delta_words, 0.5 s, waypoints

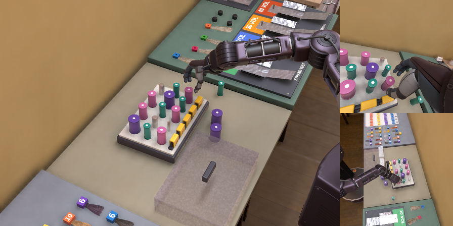R 66 929 1074, -23 97 -8, -43 -3 90, 41, tips 12 13 104, 20 67 106, 5 67 105, -8 35 50, -18 34 45. Base. Camera 1049, 0 70 71, 100 1 0

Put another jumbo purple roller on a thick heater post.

R right 79 down 41 near 56 tipaway 6 ccw 11 tipleft 5 open 1t500499500i500501500m500501500r500499505l501499504 B500500500
